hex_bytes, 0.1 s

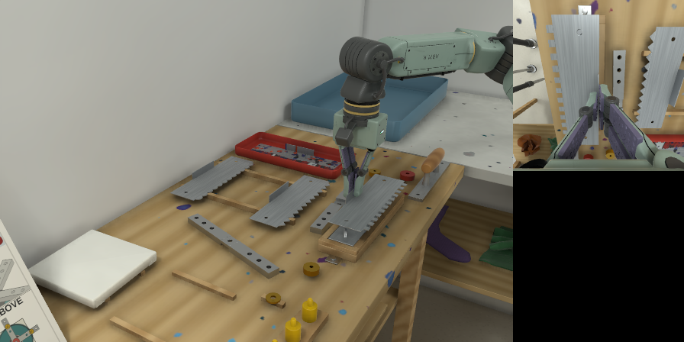R 188 468 922, 0 100 0, -85 0 53, 1. Base. Camera 1366, 0 43 90, 100 0 0

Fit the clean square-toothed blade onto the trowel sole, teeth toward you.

8017FE839800800800FFF800800800
